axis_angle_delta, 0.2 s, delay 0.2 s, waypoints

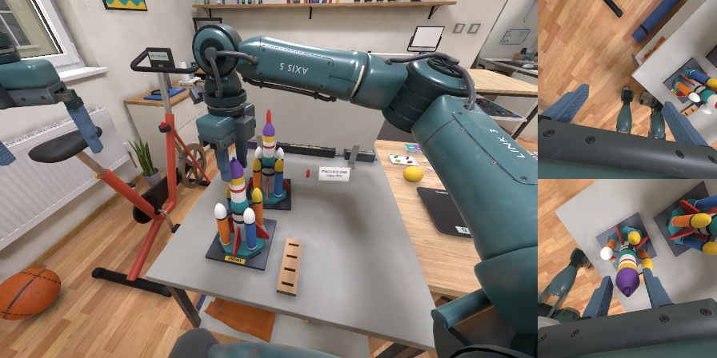R 465 -63 243, 0 0 -100, 71 -71 0, 46. L 486 218 324, 0 0 -100, 0 -100 0, 110. Base. Camera 112 -26 487, 75 -24 -62, -30 -95 0

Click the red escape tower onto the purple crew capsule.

right position: 0.7 -1.0 6.9; rotation: -0.72 -0.42 -0.55 0.8
left position: 0.0 0.0 0.0
base: 0.0 0.0 0.0
